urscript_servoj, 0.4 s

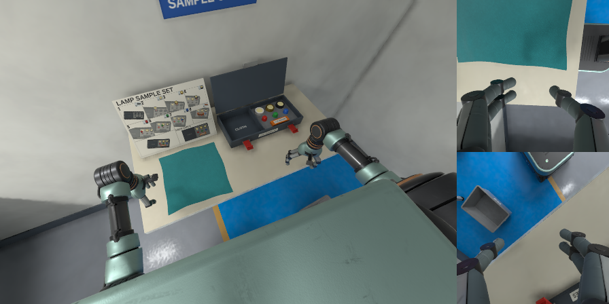R joints -7 45 92 47 -84 -54, 382 -468 89, -1 5 -100, 57 82 3, 90, tips 0 -56 146, 12 51 147, -12 51 147. L joints 6 -4 96 3 -97 1, 467 181 97, 8 -13 -99, -100 -1 -8, 53, tips 0 36 146, 12 -35 146, -12 -35 146. Torso joints 860. Base. Head -20 57. Camera 119 -26 808, 51 -18 -84, -34 -94 0
servoj([-0.1271, 0.7779, 1.6013, 0.8203, -1.4737, -0.9502]) # right
rq_move(73) # right
set_thumb([0.000, -0.056, 0.146]) # right
set_index([0.012, 0.051, 0.147]) # right
set_middle([-0.012, 0.051, 0.147]) # right
servoj([0.0968, -0.0784, 1.6797, 0.0529, -1.6925, 0.0136]) # left
rq_move(147) # left
set_thumb([0.000, 0.036, 0.146]) # left
set_index([0.012, -0.035, 0.146]) # left
set_middle([-0.012, -0.035, 0.146]) # left
set_torso([0.860])
set_base([0.000, 0.000, 0.0000])
set_head([-0.3498, 0.9985])

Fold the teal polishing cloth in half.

servoj([0.0361, 0.4941, 1.5928, 0.5905, -1.6458, -0.7015]) # right
rq_move(125) # right
set_thumb([0.000, -0.045, 0.146]) # right
set_index([0.012, 0.036, 0.147]) # right
set_middle([-0.012, 0.035, 0.147]) # right
servoj([0.3424, -0.1147, 1.2721, 0.1265, -1.5712, 0.0370]) # left
rq_move(146) # left
set_index([0.012, -0.035, 0.147]) # left
set_middle([-0.012, -0.035, 0.147]) # left
set_base([0.000, 0.000, 0.0001])
